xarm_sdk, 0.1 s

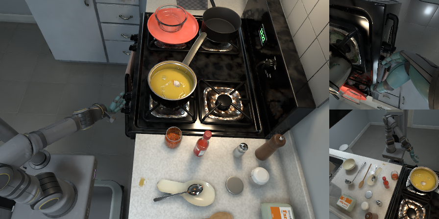R 293 380 977, 57 82 2, -8 8 -99, 59, tips 12 4 105, 20 75 105, 6 75 106. Camera 439 -152 1833, 4 49 -87, 100 2 5
arm.set_servo_cartesian([292.9, 379.9, 977.4, -88.8, 6.6, -34.3])
arm.set_gripper_position(619)
arm.move_thumb(12.3, 3.8, 104.5)
arm.move_index(20.0, 75.3, 105.2)
arm.move_middle(5.9, 74.9, 105.6)

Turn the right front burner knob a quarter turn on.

arm.set_servo_cartesian([280.3, 409.1, 966.3, -86.0, 9.0, -40.9])
arm.set_gripper_position(622)
arm.move_thumb(12.3, 3.9, 104.5)
arm.move_index(19.9, 74.7, 105.2)
arm.move_middle(5.8, 74.4, 105.6)
